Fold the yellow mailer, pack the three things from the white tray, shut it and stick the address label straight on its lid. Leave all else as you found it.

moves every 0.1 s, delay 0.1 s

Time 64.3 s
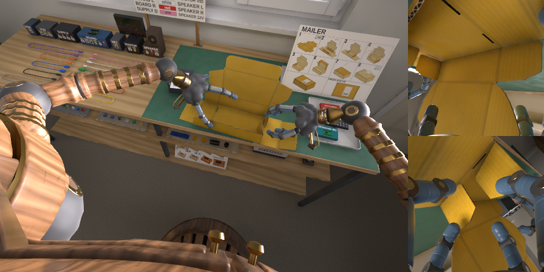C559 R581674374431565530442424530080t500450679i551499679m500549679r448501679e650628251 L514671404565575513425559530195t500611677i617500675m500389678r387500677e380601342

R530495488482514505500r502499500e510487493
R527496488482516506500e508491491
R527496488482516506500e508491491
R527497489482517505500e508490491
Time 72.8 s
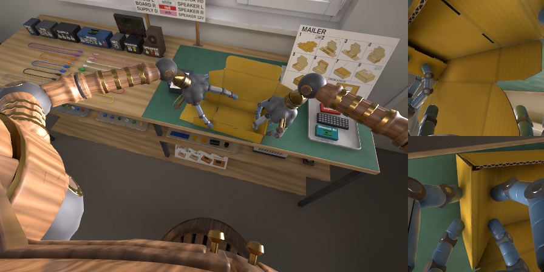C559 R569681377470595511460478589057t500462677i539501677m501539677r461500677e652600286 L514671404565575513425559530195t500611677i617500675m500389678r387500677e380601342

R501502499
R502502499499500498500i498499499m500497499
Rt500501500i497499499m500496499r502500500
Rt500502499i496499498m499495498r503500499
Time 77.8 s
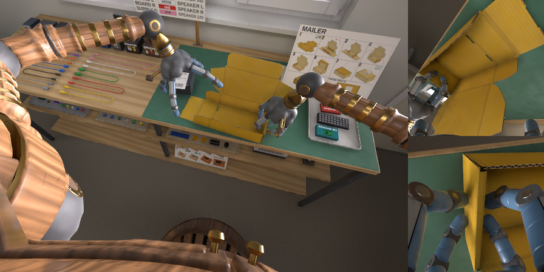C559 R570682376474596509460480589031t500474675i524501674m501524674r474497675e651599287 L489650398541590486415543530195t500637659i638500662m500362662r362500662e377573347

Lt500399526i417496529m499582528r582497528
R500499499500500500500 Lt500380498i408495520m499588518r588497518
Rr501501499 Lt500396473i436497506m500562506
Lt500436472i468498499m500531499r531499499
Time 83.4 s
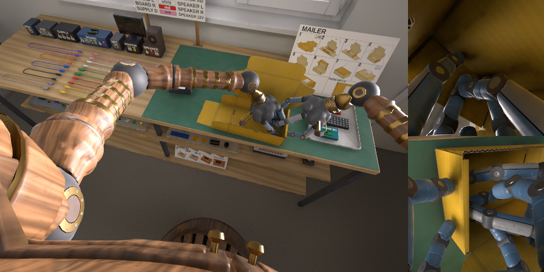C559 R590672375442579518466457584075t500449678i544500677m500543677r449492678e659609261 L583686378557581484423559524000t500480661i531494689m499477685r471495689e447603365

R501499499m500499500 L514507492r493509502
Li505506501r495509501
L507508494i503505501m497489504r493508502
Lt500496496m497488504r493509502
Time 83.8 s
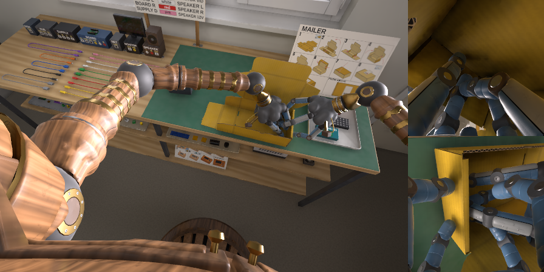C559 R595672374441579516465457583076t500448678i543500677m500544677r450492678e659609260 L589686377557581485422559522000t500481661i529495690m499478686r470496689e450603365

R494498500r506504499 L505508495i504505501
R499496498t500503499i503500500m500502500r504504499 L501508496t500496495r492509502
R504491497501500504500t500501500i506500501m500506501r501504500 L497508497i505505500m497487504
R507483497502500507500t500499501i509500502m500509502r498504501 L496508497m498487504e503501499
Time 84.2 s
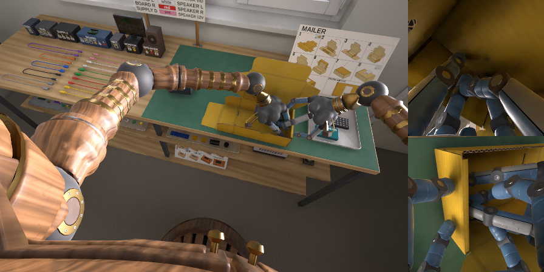C559 R595672373441579516465457583075t500449678i544500677m500543677r450492678e659609260 L589686377557581485422559522000t500482661i530494690m499478687r470495690e450603365

R507478497502500508500r496506501 L497507498t500496496r488511502
R502478499502500508500i504500501 Li507507501r491513501
R496482501502500507500t500499500 Li508507501m500485503r491514501
R489491502501500506500 Li509507500m501484503r491515501
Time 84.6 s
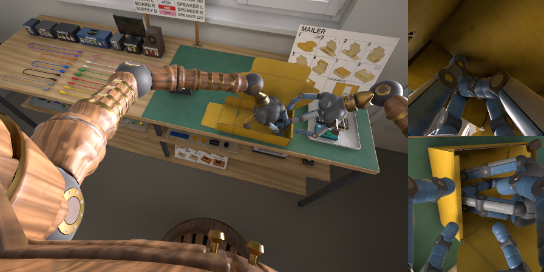C559 R597663373433571519470450581084t500448679i552500679m500552679r448499679e659611256 L588687377558580485423560522000t500482661i528494689m497475688r468493690e448603365

R486498503501500504500e496505505 Lr493516501
R490500502 Lt500497497i509508500m501484504r494516501
R497500500500500501500 Li508508499m502483504r495516501
Li512508501m502482504r496517501
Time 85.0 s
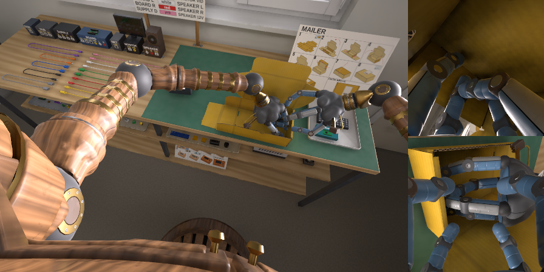C559 R593661374429567520473448581085t500448679i552500679m500552679r447500679e658613256 L588686377558580485423560522000t500480659i532494688m498474688r467493689e449603365

Li506508501m502483503
Lr496518501
R499499500 Lm502482504r495519501
R498499500 Li503507502m502480504
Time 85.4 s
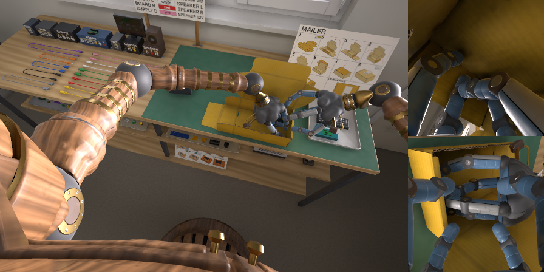C559 R593661374428567520474447581085t500448679i552500679m500552679r447500679e658613256 L588686377558580485423560522000t500480659i534495687m498474688r468494689e449603365

R498499500 Lm502479504r495520500
Li503507502m502477504
Li502507502m502477504r495521500
Lt500498498m502476504
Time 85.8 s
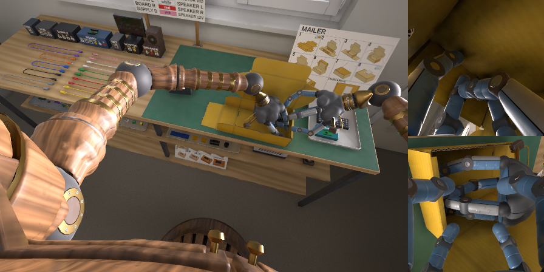C559 R593661374428567520474447581085t500448679i552500679m500552679r447500679e658613257 L588686377558580485423560522000t500480659i534495688m499473688r468495689e449603365

Lr496520500
R498503499 Li504508502m502476504r496520500
R496509499500502500500 Lt500498498i503508501
R497513500 Li502508501
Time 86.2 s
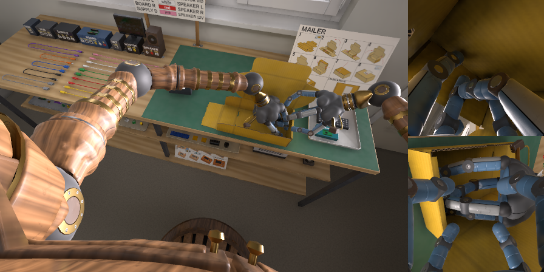C559 R593661374428567520474447581085t500448679i552500679m500552679r447500679e658613257 L588686377558580485423560522000t500479659i533495689m499472688r467495689e449603365

R498512500 Lt500498498r496520500
R499514500r499498501
R499517500t500494502 Lt500498499i502508501r497520500
R499516501t500491503r496495502 Lm503476504
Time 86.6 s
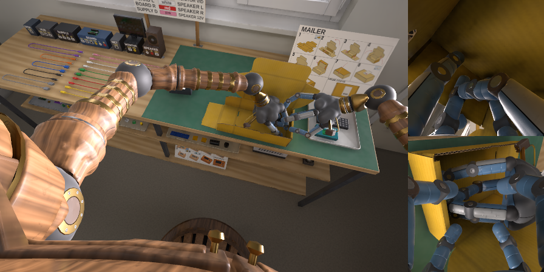C559 R593665374429567521475448582078t500454677i552500679m500552679r450504677e657615257 L588686378558580485423560522000t500479658i532495690m499472688r467496690e449603366

Rt500487504 Li503508501m503477504r498520500
R498514501t500484505r492493503 Lt500498498i499508499m503475504
Rt500482505r491492503 Li497507499
Rt500480505r490491503 Lt500498498i499508499r496521500
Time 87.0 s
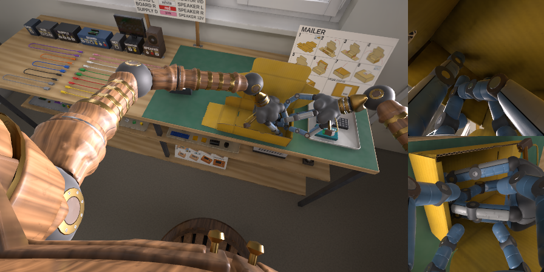C559 R593665375429568521475449582075t500457676i552500679m500552679r453507677e657615257 L588686378558580485423560522000t500478659i531495690m499472688r467496690e449603366

R499505500501499496500t500478506r489490503e502495502 L497503498499501502500i504508500r498521499
R501490499499499489500t500477506r488490503e511475508 L492496499499503502500
R502481498499496486500t500477505r488489503e513466513 L481486503500503504500i505506501m504478504r500520498
R502477496501492485500t500483502r491493501e511465516 L468476507501501506500t500498500i503502501m502483502r497516499
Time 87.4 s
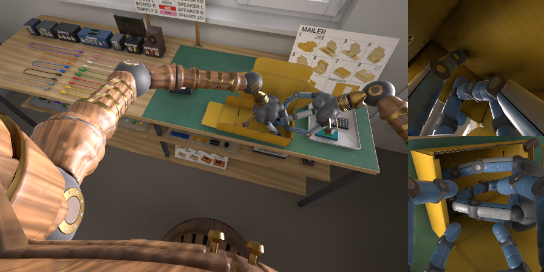C559 R593664374435574519470453583085t500448680i552500679m500552679r448500680e659609259 L586685377557580484423559523000t500477657i532499689m500464690r467500690e447602365

R499481495503488486500t500498500r502501499e506470518 L461467509501500507500t500497501i499495500m500499500r499500500
R496488497505486488500t500511498r506505498e502478517 L459464510501500507500t500497501i497493500m498512499r501489501
R495494499506484490500t500514498r507506499e499484517 L460464511501500507500t500501504m497512499r502487501
R495496499505484491500t500511498r504503499 L462465511501500507500t500498499m498513498r502488500
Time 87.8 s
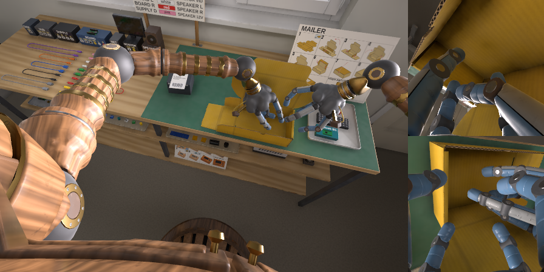C559 R593657372449585513448458575096t500437681i552500679m500552679r444497680e663596264 L571672381550585486418552525002t500474658i534498690m501452692r466511690e435590368

R496497499505484490500 L462466511501500506500t500497499i498499499r502491500e479471503
R496497498505484490500 L459468512501501506500m499506499e477472501
R496497498505484490500 L455476513501501506500e474478498
R496497498506484490500 L452488514501500506500t500498499e472486495
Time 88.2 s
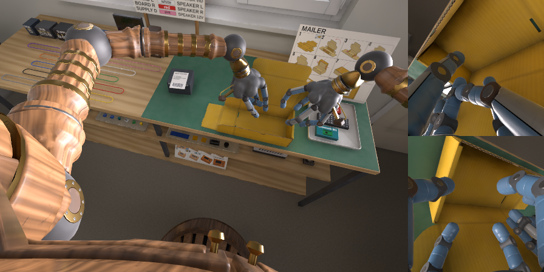C559 R592656372459591509426462556085t500447679i552500679m500552679r448499679e663590270 L554658386542590488414544526000t500473659i531495689m499464691r468498690e424577369

R496497498506484491500 L450498515501500505500m500501500e471491493
R496497498505484491500 L450503515501500505500t500498498m500501500e472494492
R496498498504489493500 L450506516501500505500m500501500e473497491
L450507516501500505500e476498491
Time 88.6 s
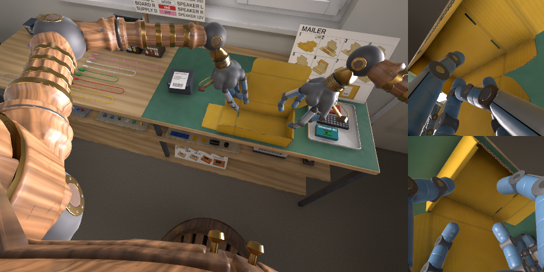C559 R591655371471595508410470532085t500448679i552500679m500552679r448499679e662584274 L533656393536593490411537527000t500473660i532495689m499460691r468497690e410572366

R500499499500499499500 L463504511e485499494
L484501504500500502500m500503499
hold
R500500499 L501500499m500502499
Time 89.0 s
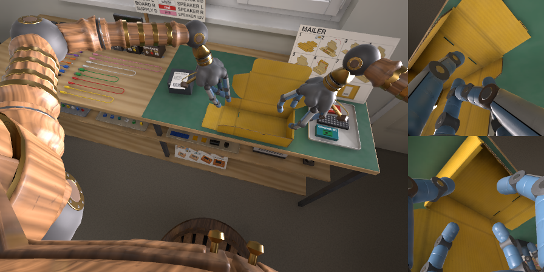C559 R592655371474596508408472527085t500448679i552500679m500552679r448499679e663583275 L518658398532594491410533527000t500473660i532495689m499460692r468497690e402571363

Lt500498498m500504499
Rt500506501i499500501m500499501r501501501 Lt500499498
Rt500526502i492502503m500491503r506502505 Lm500503499
Rt500551497i493503510m500493509r510503510 Lm500503498
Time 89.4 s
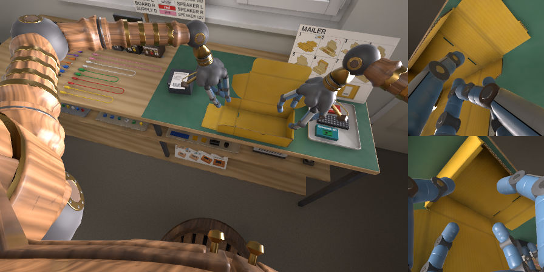C559 R591655371473596508408472528084t500449679i552500679m500552679r448500679e662583275 L518658398531595491409532527000t500474661i532495689m499461691r468497690e402571363

Rt500568483i484505509m499484509r518503509 Lt500499498
Rt500555480i486504506m499486506r517502505 Lt500499498m500500499
Rt500531484i488502501m499488502r513501501 Lm500500499
Rr508501500 Lt500505505m500501500
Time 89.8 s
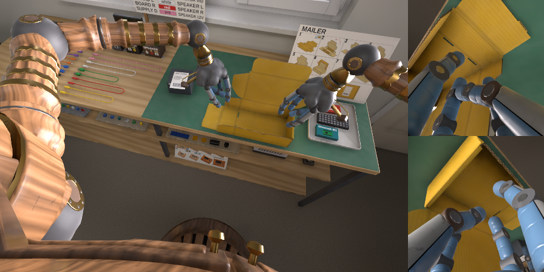C559 R591655371473596508408472528006t500515669i541505690m499541690r461503690e662583275 L518658397531595491409532527000t500474659i532495689m499464690r468497690e402571363

Rt500507494i495500500m500495500 Lt500504505m500503499
Rr502500500 Lt500497499m500502500
Rt500504497m500498500 Lt500503503i506500502m500497501r494500501
Rm500496499 Lt500535521i527501503m500475503r473501502
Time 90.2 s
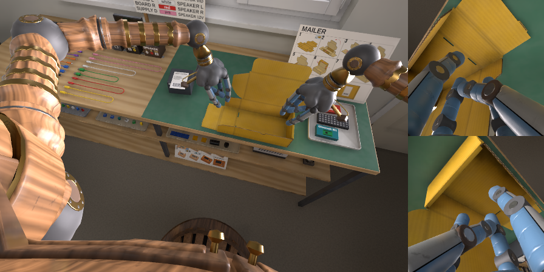C559 R591655371473596508408472528000t500527661i534505690m499536690r468504690e662583275 L518658398531595491409532527000t500477662i532495689m499465689r468497690e402571363

Lt500577530i546503499m501450498r449502498
Rt500501499 Lt500609519i566505490m501438492r439503493
Lt500597499i551504489m501445487r446502488
Rt500502498m500497500 Li538502489r464501489
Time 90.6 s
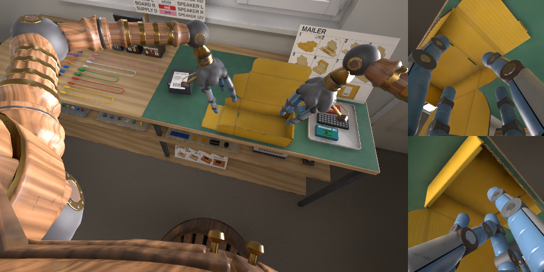C559 R591655371473596508408472528000t500527661i532505690m499535690r468503690e662583275 L518658397531595491409532527101t500545691i572498690m500424690r427499690e402571363

Rt500503497 Lt500529490m500484493
hold
Rm500497499
R494510504500499498500t500502498m500496499 L503510497502500504500
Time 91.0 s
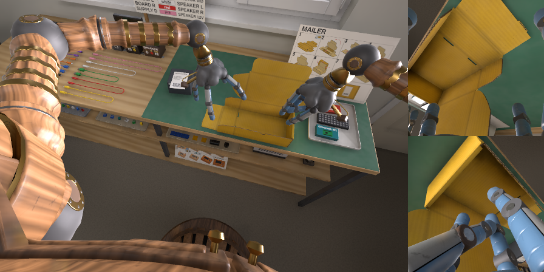C559 R591655371473596508408472528000t500527661i532505690m499537691r468503690e662583275 L518658398531595491409532527195t500608680i609500680m500391679r392500680e402571363

R486526511499498496500 L508526493504499511500t500499500
R484538513499498495500t500501498m500497499e482513528 L513534492504498515500t500490500i494500499m500506500r506500499e546495517
R488542510499499496500t500501499e483516522 L515533493504498515500t500487500i489500499m500512500r511500499
R493542505500499498500t500500499e486520513 L516527492504498513500m500512500r511500500
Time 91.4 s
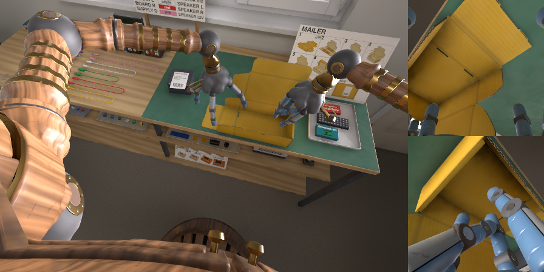C559 R587665375478597506406477526000t500527661i532505690m499536690r468503690e658586283 L521668396518598495405519527195t500607679i608500680m500392679r392500679e413569368

R497541501t500505495e490521505 L516521492504499511500t500493500i489500500m500511500r511500500
R499533499t500505495 L512512494503500507500t500495500i488500500m500511500r512500500
R499520498t500507494 L504504498501500502500t500496500i488500500m500511500r511500500
R499512498t500502498m500499500 L500499499t500495500i489500500m500511500r511500500
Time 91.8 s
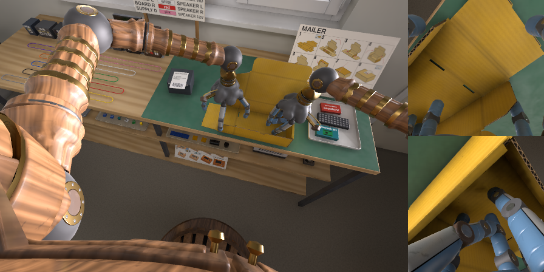C559 R585683377479598505406478525000t500528660i532505690m499535690r468503690e653594285 L526678393502600500403502526168t500594679i593500679m500407679r407500679e430569371

R499509499t500501499 L499499499500501498500t500493500i488500500m500511500r512500500
R499510499m500499500 Lt500492500i488500500m500511500r498500500
R498510499m500498499r499499500 L500499500499500499500t500492500i501500500m500511500
R498510499m500497499 Lt500492500m500511500
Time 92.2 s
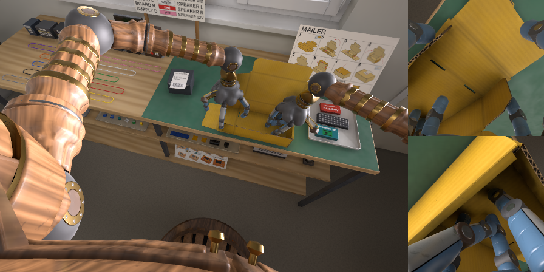C559 R586685377479598506406478525000t500528660i532506690m499537690r469505690e653596285 L527678394503600500404503526147t500587679i580499679m500420679r417500679e430570372

Rm500498500 L500500500500500499500t500492500m500512500
Rt500502498i500498500m500498500r498498500 L500499500t500491500m500512500
Rt500503498 L500499500500500498500t500492500i501500500m500512500
Rm500496499r498497501 L500499499499500497500t500493500m500512500
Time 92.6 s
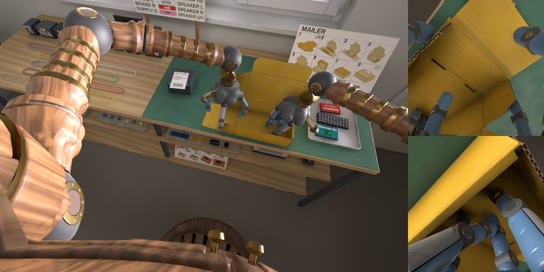C559 R586685378479598506406478525000t500528660i532507690m499537690r469505689e653596286 L527678394504600499404504526123t500577679i585500679m500434679r411500679e429571372

Rt500502498i500497500r500497500 L500498499499500496500t500495500m500512500
L501498500499500495500t500493500m500506500
Rt500501499m500498500r498497501 L501498500498500495500t500489500m500506500
Rt500501499i499497500 L501498499498500494500t500488500
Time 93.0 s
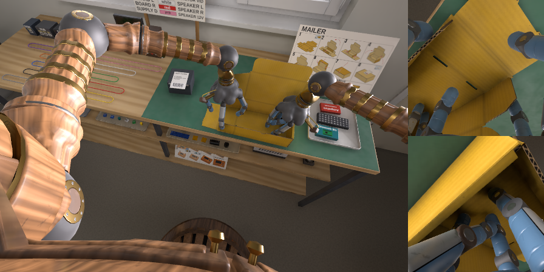C559 R586685378479598506406478525000t500528660i532506690m499536690r469504689e653596286 L528677394510599498404510526102t500569679i586500679m500447679r410500679e426572371

Rt500501499 L501498499499500494500t500488500
Rt500501499m500495499r497497501 L501499499499500494500t500499499i498500500m500502499r502500500
Rr496497501 L502500499498500493500t500495498i486500500m500512496r514500501
Rt500501499r498497500 L502500499497500492500t500486495i470500499m500526491r531500500
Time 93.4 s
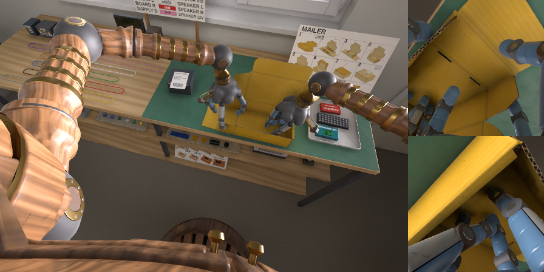C559 R586685378479598506406478525000t500528660i532506690m499537691r470504690e653596286 L529677393518598495405519526086t500555679i586500679m500450679r410500679e421576369

Rt500501499 L502499499497500491500t500475491i456500494m500537483r545500495
Rr497497500 L502499499498500491500t500478492i462499493r539499494e486510494
Rt500500499r496497501 L502499499498500492500t500476492i464499489m500528488r537500489
Rm500497499r496497501 L502499499498500492500t500484497i480499493m500515498r520500493
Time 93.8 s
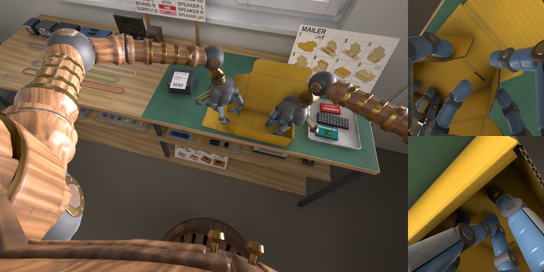C559 R586685378479598506406478525000t500527661i532505690m499536690r469504689e653596285 L531677393531595492409532525032t500535671i549501676m500483665r448500677e414581367

Rr496497501 L503500499498500491500t500520510i510499507m500462517r493499506
Rt500502499i499497500 L502500499498500493500i521499510r483499509
Rr495497501 Li524499511r480499510
Li515499505r487499504
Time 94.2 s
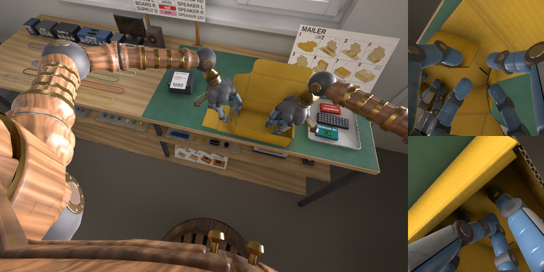C559 R586685378479598506406478525000t500527661i532505690m499535690r469503689e654596286 L532677393541590489413543524053t500541677i545501678m500468676r455501678e409586364

Rt500500499m500499500 Li508499502
Rt500501499 Li503499500r497498500
Rt500500499 L502500499499500497500i499499499m500499500r501498500
Rt500503498 L504500499498500491500i496499499r503498499
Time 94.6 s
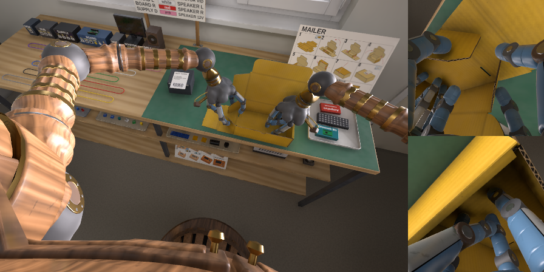C559 R586685378479598506406478525000t500527660i532505690m499536690r469503689e653596286 L532676393542590489413543524078t500549679i559501682m500451679r442501682e409587364

Rm500497499r495497501 L506501498496500485500i494498498r504498499
Ri499498499 L508501497495500482500i493498498r505498498
Rm500497500 L511501497496500482500i494497498r505498498e490539479
Rt500501499m500498500 L513501496496499484500i494497498r505498498
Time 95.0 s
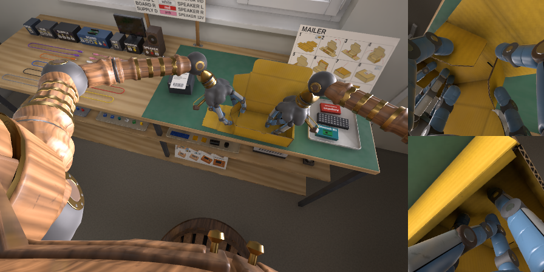C559 R586685378479598506406478525000t500529660i532505690m499536690r468503689e654596286 L535677392558580484423560521079t500549679i555502680m500451679r445501681e403599357

Ri498498499m500498500r496498501 L514501496497498487500i495496498r505497498
Ri496498499m500495499 L514500496498495490500i496496499
L513500496498492493500i497497499r503497499
L513500496498490493500i499498500
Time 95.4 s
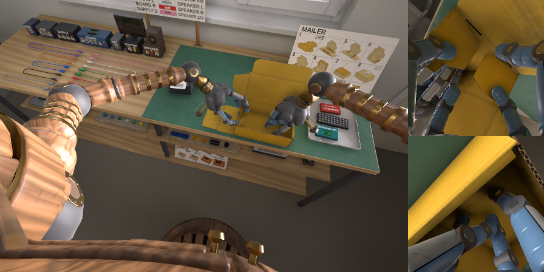C559 R586685378479598506406478525000t500528660i533505689m499537691r469503689e654596285 L541677391573566483436575516079t500549679i549500678m500451679r451500678e401612350

L513500496499490494500
L512499496500490495500i503498501r499498501e497507494
Ri496498500m500496499 L511499496500491496500i504498501
L510499497500491497500i505499502
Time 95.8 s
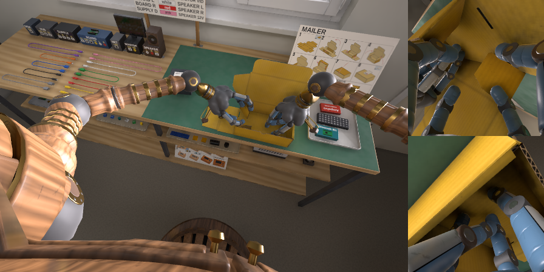C559 R586685378479598506406478525000t500528660i533505689m499537691r468503689e654596285 L546676390580559493441581505079t500549679i546499678m500451679r453499678e399617346

Ri495498500 L509499498500491498500r498499501
Rt500501498i498498500 L508500501500493499500i504501501
Rm500497499r497498501 L506501502500496499500i504502501r497499501
Rt500500499i497498499m500498499 L504501501r497500501
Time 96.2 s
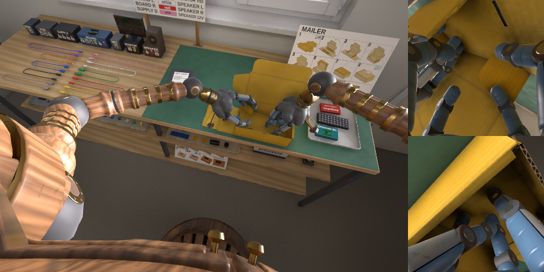C559 R586685378479598506406478525000t500528660i531505690m499536690r468503689e653596286 L550676390582557503443582497079t500549679i549498679m500451679r452499678e399618345

Rt500498501 L502501500i502502500
Rt500497502i498498499r496498502 Lr496500501
Rt500497503i500499500m500502500 Li501502500
Rt500499501i499499500 L497501499500503501500
